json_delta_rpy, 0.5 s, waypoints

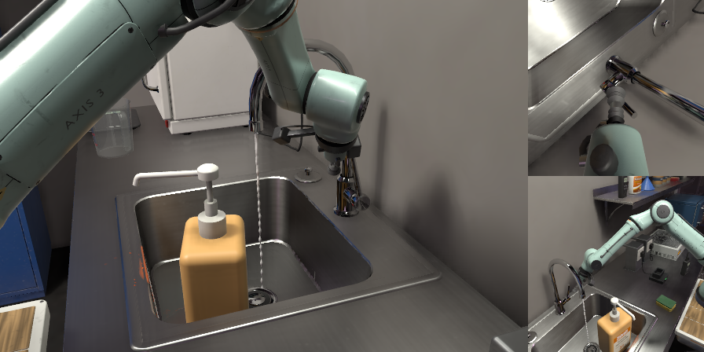R 864 348 133, 24 53 -81, 13 81 57, 40. Camera 494 -406 485, 27 88 -40, 95 -31 -3

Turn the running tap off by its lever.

{"arm": {"position": {"x": 8.2, "y": 1.3, "z": -5.9}, "rotation": {"roll": 0.1, "pitch": -0.3, "yaw": 0.0}}}
